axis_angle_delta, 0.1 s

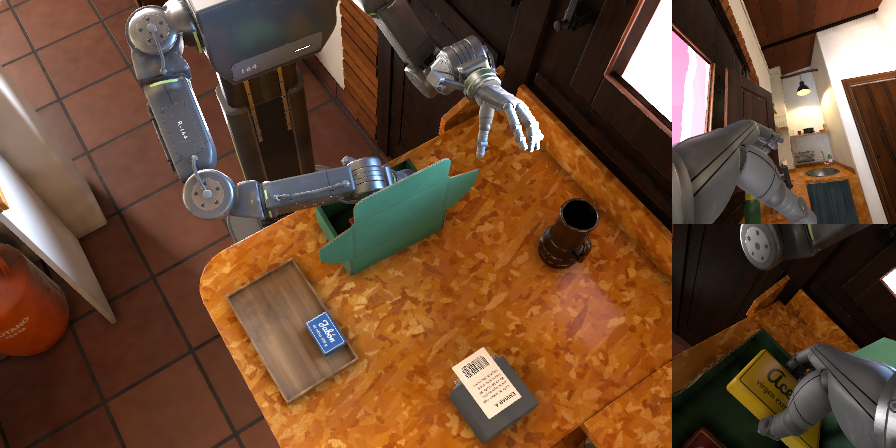R 411 142 88, 0 0 -100, -12 99 0, 53, tips 13 4 104, 17 70 105, 3 69 105, -11 69 102, -23 68 91. L 555 242 396, 81 -38 -44, -57 -37 -73, 81, tips 13 10 103, 18 -89 104, 3 -90 105, -11 -90 102, -24 -88 86. Base. Camera 1011 -230 1307, -44 16 -89, 42 91 -5

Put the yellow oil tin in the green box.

right position: -0.2 0.0 -4.6; rotation: 0.05 -0.06 1.00 0.5; gripper: 3.8; thumb: -0.1 1.9 -0.2; index: 0.0 -0.9 -0.1; middle: 0.0 -0.5 -0.1; ring: 0.1 -0.3 -0.1; little: 0.0 -0.1 0.0
left position: 0.0 0.0 0.0; rotation: 0.95 -0.31 -0.08 0.1
